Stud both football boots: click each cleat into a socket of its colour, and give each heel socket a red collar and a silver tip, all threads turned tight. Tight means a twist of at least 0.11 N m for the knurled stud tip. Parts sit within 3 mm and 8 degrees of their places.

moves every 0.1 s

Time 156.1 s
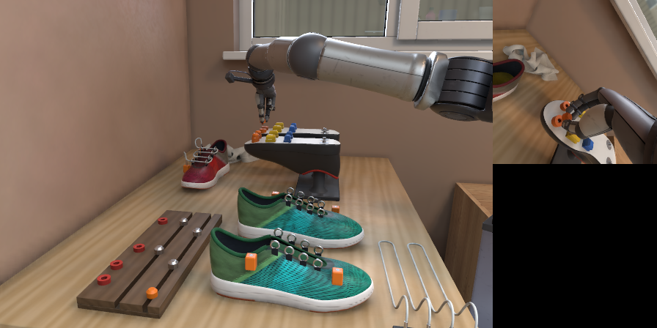C515 R513548552500600500529500596010t512528604i520551605m505549605r492536547e533502458

R501512499
R501510499
R501509499
Rt502511497i498493498m500494497
hold
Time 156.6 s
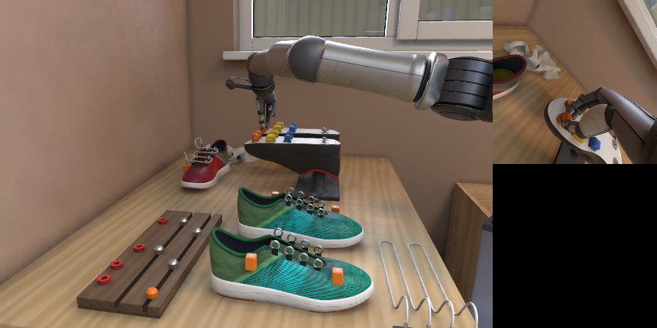C515 R513552552500600500529500596010t512528604i520551605m505549605r492536547e533503458

hold
hold
Rt501506499i500497499m500497499
Rt500501500i501500500m500500501
Rt500499500i500502500m500502500
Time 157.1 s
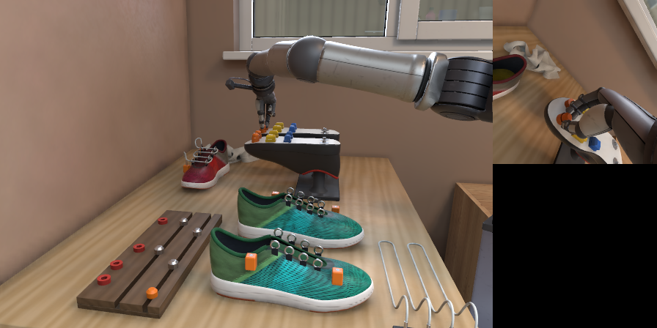C515 R513552552500600500529500596012t512527605i520552606m505550606r492536547e533504458

Rt500497500i499503500m500503500
Rt500496500i499504500m500504500
Rt500494500i500506500m500508500r500499502
Ri500504500r500499504
Rr500499505
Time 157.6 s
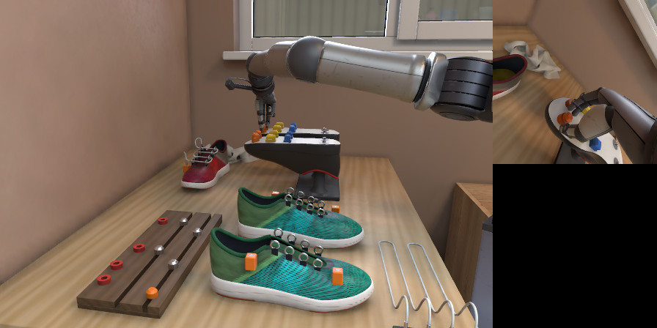C515 R512553552500600500529500596025t512520605i519558605m505558605r492535550e533504458

Ri500501500m500501500r500499505
Rr500499504
R501498499
R501497499
R501493499r500500501
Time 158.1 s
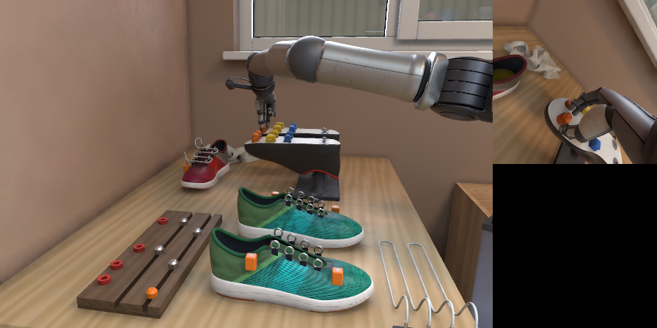C515 R513552552500600500529500596026t512520605i519559605m505559605r492534555e533503458

R501488499
R502487502t501506500i500495500m500495500
R503490508
R504496511t500503500i500497500m500497500
R503503509t500506498i500497499m500497499r500500499
